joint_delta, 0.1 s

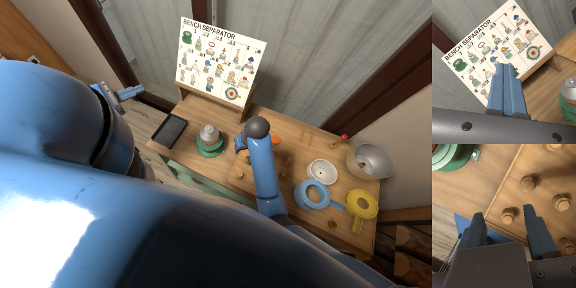R joints -39 12 107 1 -112 1, 419 64 200, 10 10 -99, 62 -79 -2, 48. L joints 82 5 142 94 -107 103, 322 411 484, 92 -34 -21, -38 -63 -67, 0. Torso joints 717. Base. Camera 86 28 882, 40 20 -90, 45 -89 0

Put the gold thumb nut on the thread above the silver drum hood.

R552444555503487475500 L500500500500500500501 B500500500
